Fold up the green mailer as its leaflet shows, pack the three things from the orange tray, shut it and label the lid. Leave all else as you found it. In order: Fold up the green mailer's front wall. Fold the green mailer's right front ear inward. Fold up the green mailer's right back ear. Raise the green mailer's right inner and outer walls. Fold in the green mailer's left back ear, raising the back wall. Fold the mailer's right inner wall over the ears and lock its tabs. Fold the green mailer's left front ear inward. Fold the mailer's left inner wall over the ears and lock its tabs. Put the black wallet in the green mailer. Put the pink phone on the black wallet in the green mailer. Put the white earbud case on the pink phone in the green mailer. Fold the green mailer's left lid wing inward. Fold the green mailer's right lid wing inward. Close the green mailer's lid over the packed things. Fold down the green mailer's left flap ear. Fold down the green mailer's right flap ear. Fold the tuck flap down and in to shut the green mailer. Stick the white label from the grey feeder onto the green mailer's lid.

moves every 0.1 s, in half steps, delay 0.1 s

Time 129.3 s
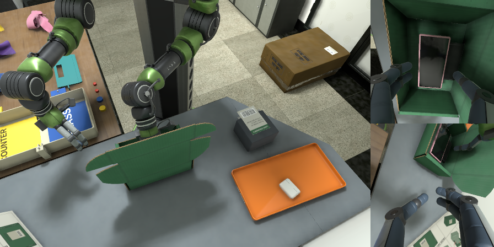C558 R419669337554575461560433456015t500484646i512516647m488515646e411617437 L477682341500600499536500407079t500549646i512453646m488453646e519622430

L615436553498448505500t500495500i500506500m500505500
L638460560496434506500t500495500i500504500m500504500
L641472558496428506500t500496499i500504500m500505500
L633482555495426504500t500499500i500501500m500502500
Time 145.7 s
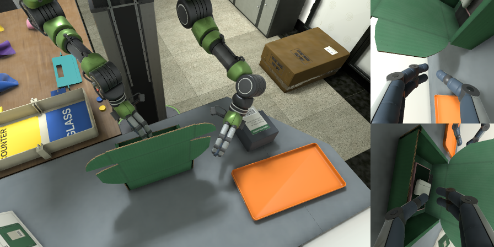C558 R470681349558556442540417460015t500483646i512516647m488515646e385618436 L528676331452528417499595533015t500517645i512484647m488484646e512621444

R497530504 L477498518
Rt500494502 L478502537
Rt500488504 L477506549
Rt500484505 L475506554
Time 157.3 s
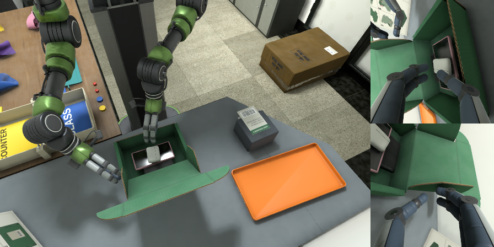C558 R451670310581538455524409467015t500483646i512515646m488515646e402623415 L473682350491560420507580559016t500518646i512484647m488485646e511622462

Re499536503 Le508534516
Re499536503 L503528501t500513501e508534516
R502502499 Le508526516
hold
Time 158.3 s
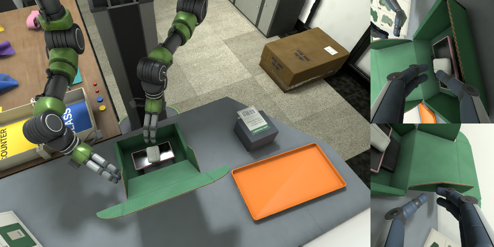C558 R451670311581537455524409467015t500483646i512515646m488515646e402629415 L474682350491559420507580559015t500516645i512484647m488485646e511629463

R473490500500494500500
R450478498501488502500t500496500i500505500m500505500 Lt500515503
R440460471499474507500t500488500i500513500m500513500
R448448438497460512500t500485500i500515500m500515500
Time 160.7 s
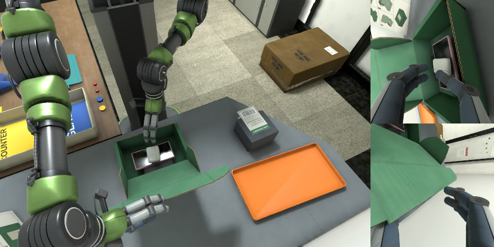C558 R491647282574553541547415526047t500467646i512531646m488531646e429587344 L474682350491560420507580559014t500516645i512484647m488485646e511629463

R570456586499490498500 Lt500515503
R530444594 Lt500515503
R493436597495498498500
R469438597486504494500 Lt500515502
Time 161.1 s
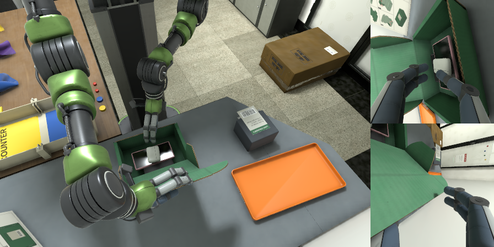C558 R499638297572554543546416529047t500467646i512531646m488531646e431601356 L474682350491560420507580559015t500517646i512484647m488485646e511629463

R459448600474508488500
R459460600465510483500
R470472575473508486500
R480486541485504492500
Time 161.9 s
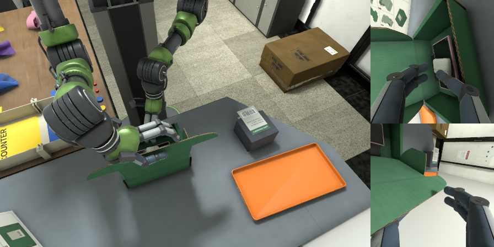C558 R492630315579555528541419543047t500467646i512531646m488531646e421618378 L474682350491560420507580559015t500516645i512484647m488485646e511629463

hold
hold
R496500502
hold
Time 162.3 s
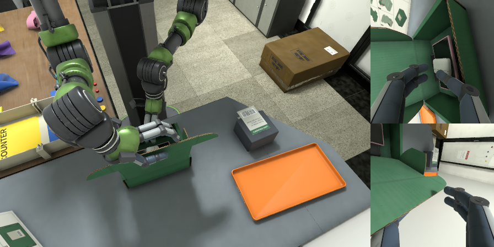C558 R492630315579555528541419543047t500467646i512531646m488531646e421618378 L474682350491560420507580559015t500516645i512484647m488485646e511629463

Lt500516502
hold
hold
R481494547490502498500
R463490593482504495500 L502526504
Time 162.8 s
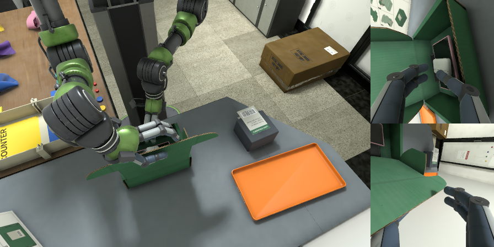C558 R492629316579555528541420543047t500467646i512531646m488531646e421619379 L474682349491560420507580559015t500517645i512484647m488485646e511629463

R450494631480506494500 L502516504
R448502641481504498500t500500499 L501506506
R445520635487502504500 L502494504
R445536629494500510500 L502486504t500512502
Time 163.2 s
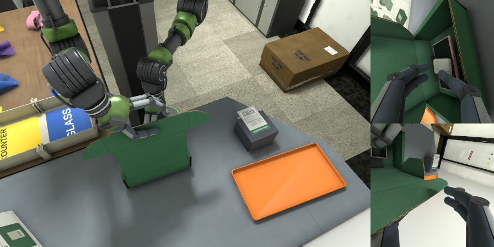C558 R483630338580557519541425551046t500468645i512531646m488531646e410628403 L473681349491559420507581559022t500524647i512484647m488485646e511629463

R442554619500504513500 L504476503t500507501
R443562607502508514500 L502472513t500501500
R459548575503508512500 L495478545500500500500t500491499
R475526541t500500501 L488492586504502500500t500488498
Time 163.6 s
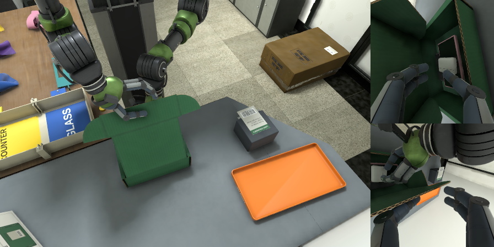C558 R474639356576563516549428550046t500468645i512531646m488531646e400629422 L474677351491557418506582557026t500528647i512484647m488485646e512629466

L484504614508504498500t500489498
R499502503 L486508622511504499500
L502508619514508498500
R499506503501502502500 L518506616519512498500
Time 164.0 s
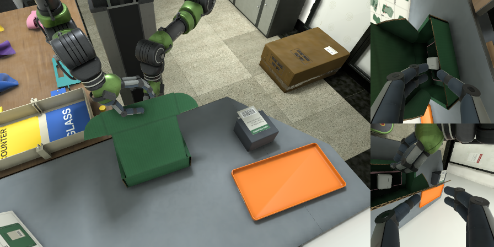C558 R473640358576564516550429549046t500468646i512531646m488531646e399629424 L471678371490562422508578562016t500517645i512484647m488485646e522625477

R482534518504506509500 L532504611522514496500
R464566535511510517500t500499500 L536504611522516496500
R465594542518514524500 L536504611522516496500
R477608535525516528500 L533504606522516496500
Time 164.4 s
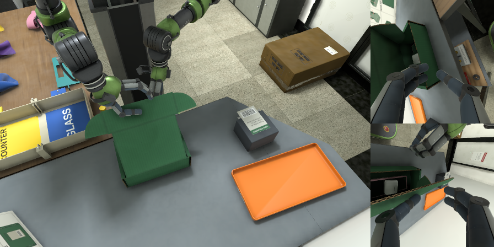C558 R469649362571568515558430543046t500468646i512531646m488531646e396629428 L477679390485572432516570570015t500517645i512484647m488485646e530620488

R495612513527514529500 L522504574516510497500
R506610490526510525500t500498500 Lt500504500i500496499m500495500
R515598466518506518500 L504502509t500512500i500487499m500487500
R518586454510502511500 Lt500520500i500480500m500479500
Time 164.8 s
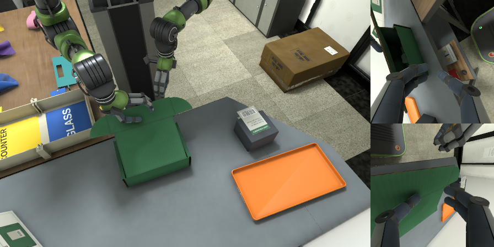C558 R469668362562576522570435528046t500468645i512531646m488531646e398629424 L480680400483577438520564574024t500521645i512480646m488480646e533617493

R518570449 Lt500525500i500475500m500475500
R517554452 Lt500520500i500480500m500480500
R513538467
R507526481
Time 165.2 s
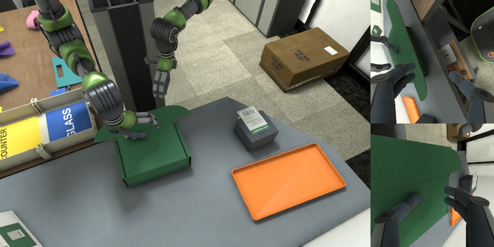C558 R472678354560576523571436527046t500468645i512531646m488531646e403629417 L480680400483577438520564574074t500546646i512456647m488455647e533617493

R502516495
Rt500496501
Rt500493502
Rt500492502
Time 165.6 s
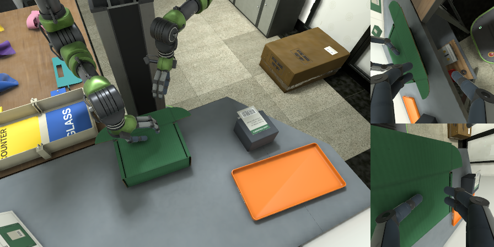C558 R472679353560577523572436527042t500472644i512531646m488531646e403629416 L480680400483577438520564574077t500548646i512454646m488454647e533616493

Rt500491502
Rt500490502
Rt500489502
Rt500488502
Rt500487502 L501500502
hold
Rt500486503
Rt500485503
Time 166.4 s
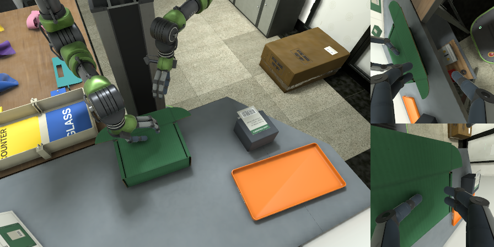C558 R472679353560577523572436527043t500471645i512531646m488531646e403629416 L480680400483577438520564574077t500548646i512454646m488454647e533616493

hold
Rt500484502 L499500498
hold
Rt500483502 L509486482
R500510500 L528464453
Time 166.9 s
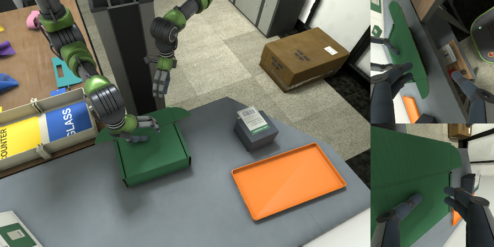C558 R472679353560577522572436527044t500470645i512531646m488531646e403629416 L480680400483577438520564574077t500548646i512454646m488454647e533616493

Rt500482501 L546446425500502500500
Rt500482501 L555442411
Rt500481501 L556454409502502499500
L555476411504502498500
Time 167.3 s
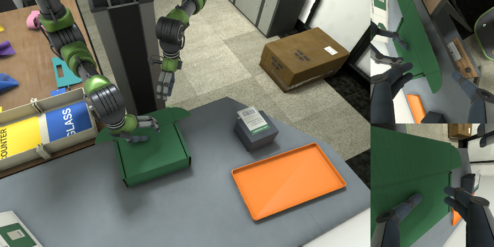C558 R472679353560577522572436527044t500470645i512531646m488531646e403629416 L488671389482577438521564574077t500548646i512454646m488454647e517621491

Rt500480501 L554498414504504498500
L553514417504504498500
Rt500479501 L543530433504504498500
L529552459
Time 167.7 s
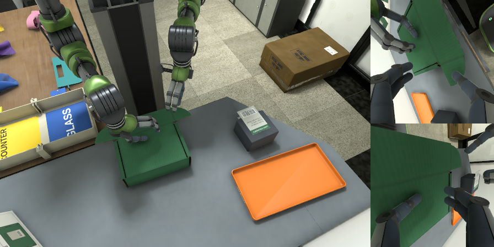C558 R472679353560577522572436527044t500470645i512531646m488531646e403629416 L497671374481578440523563574077t500548646i512454646m488454647e508626478

Rt500479501 L512566483
Rt500478501 L497572495499500498500
L484566494
Rt500477501 L473556491
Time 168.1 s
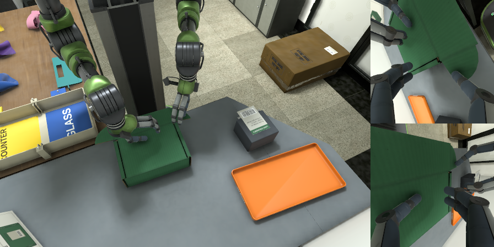C558 R472679353560577522572436527045t500469645i512531646m488531646e403629416 L499681371481578441524562575076t500547646i512454646m488454647e508627476

L467544487
Rt500477501 L464538486
L471534490
Rt500476501 L481532493
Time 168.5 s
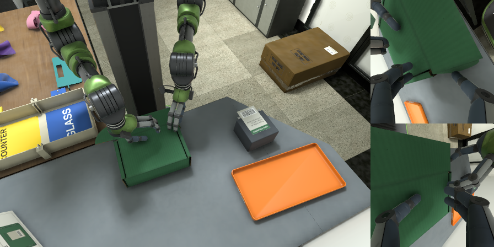C558 R472679353560577522572436527045t500469645i512531646m488531646e403629416 L494689369481578441524562575077t500548646i512454646m488454647e509627473

R498498501 L492526497
R498474501
R472460502503496496500t500477500
R427462506505486491500 Li500503501m500503501
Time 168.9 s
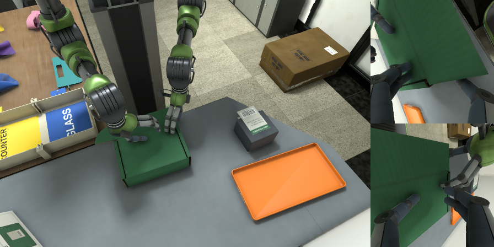C558 R472676353560577522572436528057t500457647i512531646m488531646e403629416 L492692369481577440524563574080t500548646i512451646m488450646e510627474

R390470511506478486500t500497499 Li500504501m500504501
R371478514508474485500t500515500 Lt500499500i500503501m500503501
R372488511508472485500t500506500i500495499m500495499 L497508499t500495500i500506501m500506501
R380498505507470488500t500500499i500501500m500501500 Lt500494500i500507501m500507501
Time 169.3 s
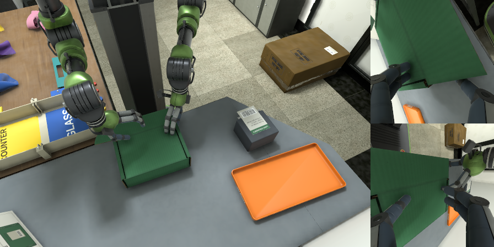C558 R455671355562571533563430533059t500454646i512531646m488531646e401629423 L492692368481577439524564573081t500548646i512450646m488450646e509627474

R387508497506470488500t500504499
R394514491506472490500t500511500
R413514491505476493500t500512500
R446510495t500508499i500494499m500494499
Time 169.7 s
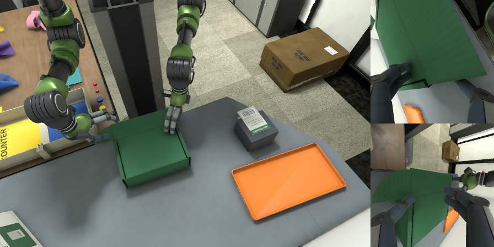C558 R436672355561565546552424540054t500461646i512531646m488532646e402629421 L492692368481577439524564573076t500543646i512450646m488450646e510627474

R477504498t500519495i500484496m500484496 Lt500499500i500505501m500505501
Rt500504500i500498500m500498500 Lt500501500
Rt500498501i500507501m500507501 Lt500502500i500504501m500504501
Ri500510502m500510502 Li500503501m500503501
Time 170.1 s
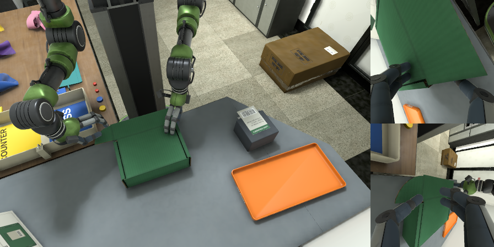C558 R431673354559564549549423541034t500473644i512524645m488524645e402629420 L492692368481577439523564573077t500544646i512450646m488450646e510627474

Rt500496501 Lt500502500
Lm500503500
R502500499
Lt500498500i500505501m500505501
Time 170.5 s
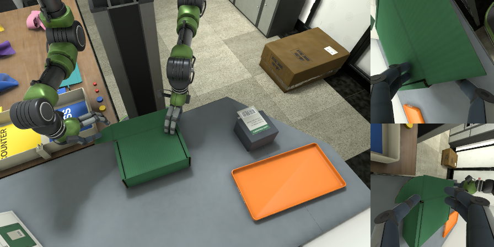C558 R431673354559564549549423541047t500467645i512532646m488532646e402629420 L492692368481577439524564573079t500546646i512450646m488450646e510627474

Li500506501m500506501
hold
R499502498
Lt500499500i500505501m500504501
Lt500501500i500504501
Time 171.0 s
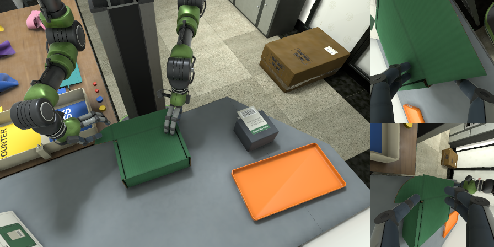C558 R431673354559564549549423541048t500467645i512532646m488532646e402629420 L492692368481577439524564573078t500545646i512450646m488450646e510627474

R500504500
R497526499 Lm500504500
R497550499 Lt500498500i500505500m500505500
R500568500 L499510498t500497500i500507501m500506501
R508570503 Li500506501m500506501
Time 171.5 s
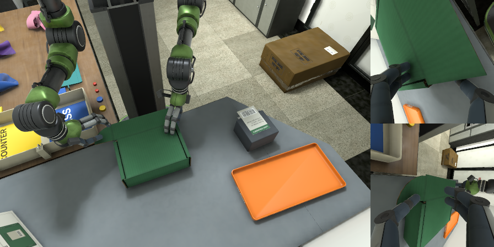C558 R431678354559564549549423541048t500467645i512532646m488532646e402629420 L492692368481577439524564573078t500545646i512450646m488450646e509627474

R522554509500502500500 L499510498t500499500i500505501m500505501
R533536513 Lt500501500i500504501m500504501
R536526514t500498500
R530524512500500500500t500498500 Lt500501500m500503501
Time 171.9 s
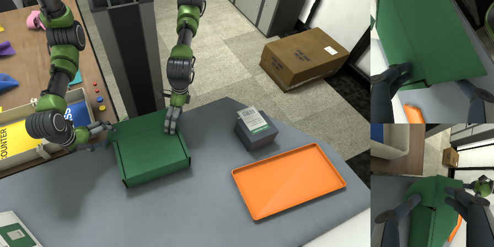C558 R435687355559564549549423541047t500468645i512532646m488532646e402629421 L492692368481577439524564573078t500545646i512450646m488450646e509627474

R519522507 L499512498t500501500i500503501
R510520502501500497500 L498514496504502500500
R504522498
R502524499 Lt500499500i500505501m500505501
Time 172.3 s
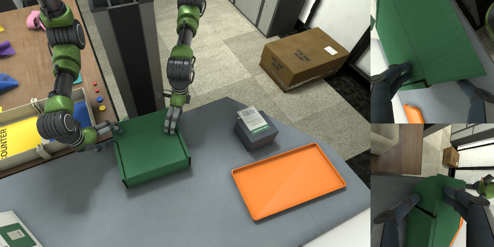C558 R438690357559564549549423541049t500466645i512532646m488532646e402629421 L492692368480576439524564573079t500546646i512449646m488449646e509627474

R500520500 L498512496506500499500t500497500i500507501m500506501
Lt500496500m500507501
R503510501504500494500t500505500i500495500m500493500 L498514496504500505500t500497500
R504512500505500487500t500505499 L496516497502500513500t500499500i500506501m500506501
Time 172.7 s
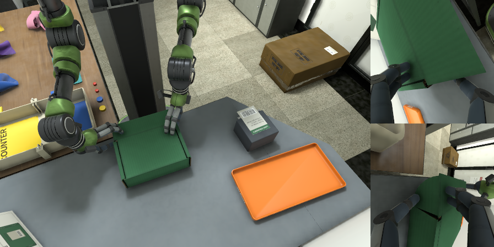C558 R438692357561563549548422540052t500466645i512534646m488536646e402629420 L492692368480576438523565572078t500544646i512450646m488449646e509627474

R505512502507500481500 L496518497500500518500t500501500i500505501m500505501
R505512502507500479500i500493499m500491499 L496518495500502518500i500504501m500505501
Rt500502500 L496516495502500513500t500502500m500505501
R505508502501500497500t500503500i500494499m500493499 L496514495506500504500m500505501
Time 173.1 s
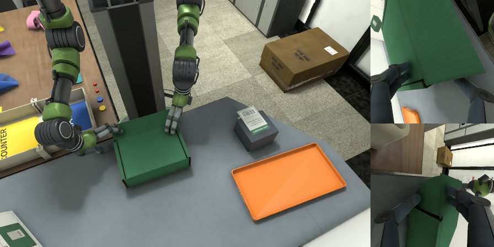C558 R438693357567554551539416537049t500469644i512534647m488536646e402629418 L492693368473572436518569570078t500544645i512449646m488448646e508627476

R503500501491500527500 L496506497514498478500
R500492500481500553500 L501500497521498456500t500503501
R497490499481500552500m500493500 L501500497519498457500i500504500
L501504497514498473500t500502500i500506501m500506501
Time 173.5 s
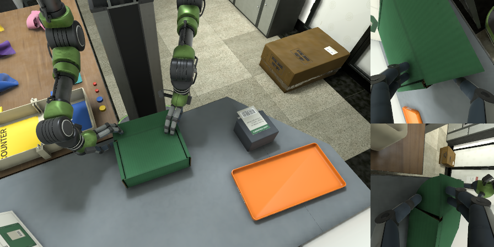C558 R438692356557567548552426542046t500471644i512533646m488536646e402629422 L492692368483578440527562574081t500546646i512448646m488448646e510627472

R500504500495500513500t500495501i500499500m500495501 Li500507502m500506501
Rt500495501m500494501 Li500509502m500507501
Rm500492501 Li500511502m500508501
Rm500491501 Li500511502m500508501
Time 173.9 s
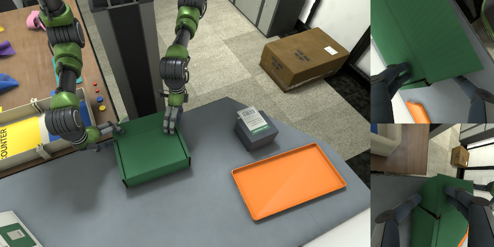C558 R437691356551573545558432544051t500468645i512533646m488538646e401629422 L493692368489580441530559575082t500547646i512448645m488450646e511628472

R503504501m500489500 Li500512502m500508501
R503502501i500498500m500488500 Li500513502m500509501
R503502501m500488500 Li500514502
Ri500499500m500488500 Lm500509500
Rm500487499 Li500515501m500509500
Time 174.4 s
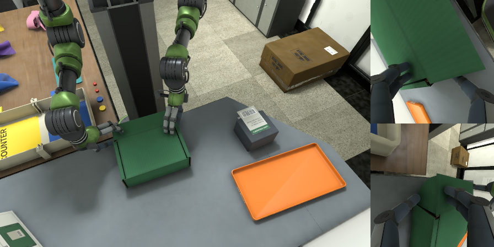C558 R437691356551573545558432544050t500467645i512532646m488536647e401629422 L493691368488580441530559575080t500547646i512449646m488451647e510628472

Ri500501500 L502514499509500496500i500515501m500509500
Rm500487498 Li500516501m500510500
Rm500486498 Li500517501
hold
R500504500m500485498 L500516500i500518501
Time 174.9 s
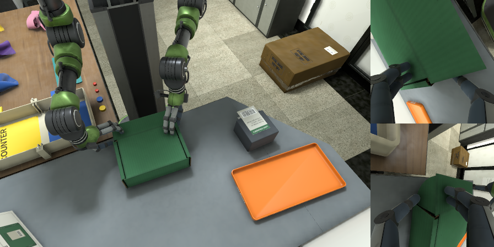C558 R437691356551573545558432544050t500467645i512532646m488535647e401629422 L493691368488580441530559575079t500547646i512450646m488453647e510628471

R500502500 Li500518501m500510500
Rm500484497 Li500519501
hold
Li500519501
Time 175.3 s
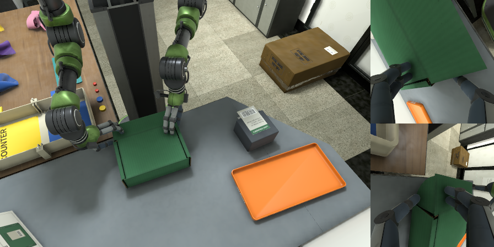C558 R438691357551573545558432545049t500467645i512532646m488533647e401629422 L492691368488580441530559575078t500547646i512451646m488453647e510628471

Rm500485497 Li500520501
Li500520500
Rm500484497 Li500520500
R499508498 Li500521500
R499512498
R499518498 Li500521500
R499522498 Li500522500
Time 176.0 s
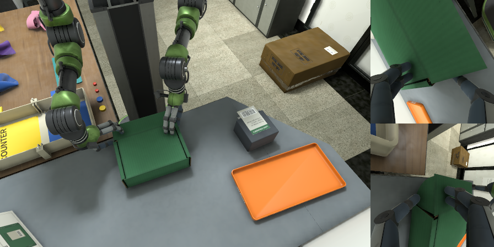C558 R438691357551573545558432545049t500467645i512532646m488533647e401629422 L492691368488580441530559575078t500547646i512451647m488454647e510628471

R499522498m500483496
Rm500482496
Rm500481496 Li500523499m500508499
Rm500479496
